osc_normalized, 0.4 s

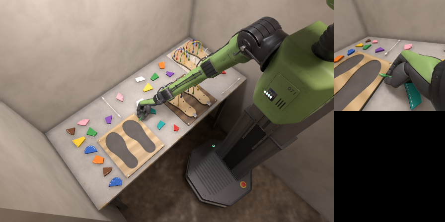R 402 -448 21, 57 33 -76, 47 -88 -3, 4, tips 15 33 124, 16 60 125, 6 44 74, -10 40 66. Base. Camera 586 113 1105, -27 -41 -87, -85 53 1

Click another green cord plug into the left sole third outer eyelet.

[0.005, -0.002, -0.012, 0.068, -0.115, -0.017, 0.88, 0.000, 0.000, 0.000, 0.005, -0.006, -0.002, 0.000, 0.000, 0.009, 0.000, 0.000, 0.000, 0.000, 0.000, 0.000]
